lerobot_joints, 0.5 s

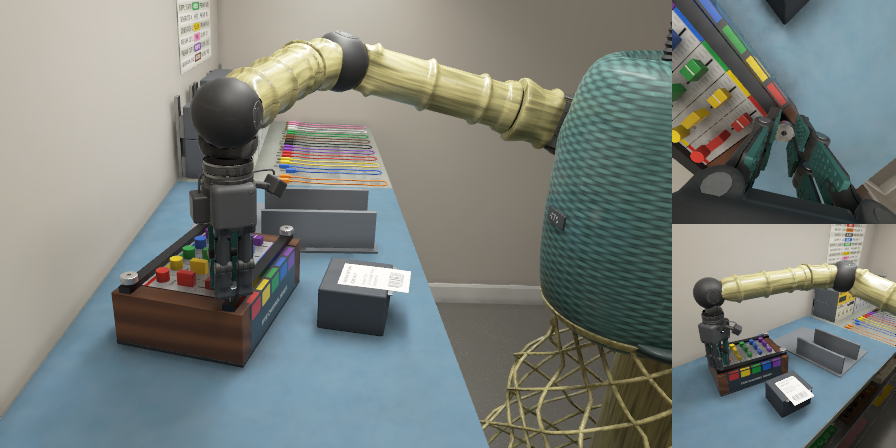R joints 103 7 83 80 -76 -87 -125, 765 195 137, 0 0 -100, -29 96 0, 20. Torso joints 573. Base. Camera 708 902 511, -11 -92 -38, -99 10 4
{"j1.pos": 103.4, "j2.pos": 7.0, "j3.pos": 82.7, "j4.pos": 79.7, "j5.pos": -76.2, "j6.pos": -87.0, "j7.pos": -125.1, "grip.pos": 18, "t1.pos": 572.9, "forward.pos": 0.0, "left.pos": 0.0, "turn_left.pos": 0.0}

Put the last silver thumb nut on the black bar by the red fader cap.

{"j1.pos": 101.8, "j2.pos": 7.1, "j3.pos": 83.9, "j4.pos": 79.8, "j5.pos": -77.8, "j6.pos": -87.6, "j7.pos": -146.4, "grip.pos": 0, "t1.pos": 573.0, "forward.pos": 0.0, "left.pos": 0.0, "turn_left.pos": 0.0}
